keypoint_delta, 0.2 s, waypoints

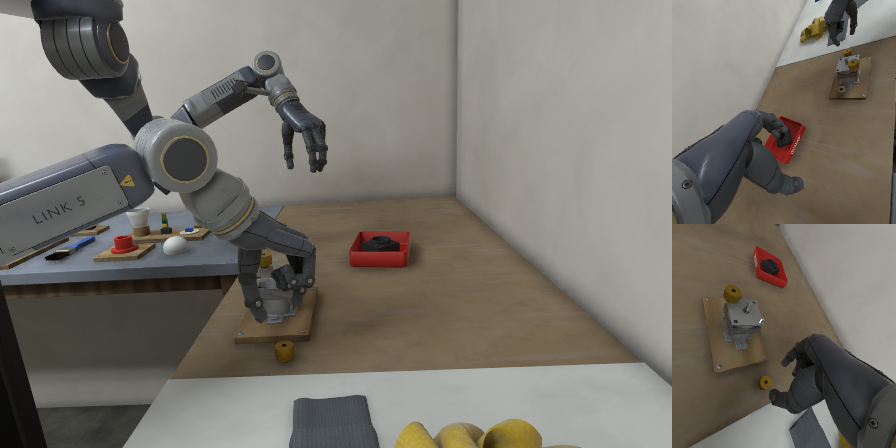R -89 243 519, -1 100 0, 73 1 68, 25, tips 15 19 124, 15 75 125, 6 43 74, -10 40 66, -22 39 59. L -81 120 960, 0 100 0, -69 0 73, 74, tips 15 -2 124, 24 -92 126, 6 -91 126, -10 -40 66, -21 -39 59. Base. Camera 326, -2 26 97, 100 6 0

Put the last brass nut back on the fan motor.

R499527500497499497503499503t500500500m500500499r500500500l500500500 L500500500503500497497500504t500500500i500500500m500499500r500500500l500500500 B500500500
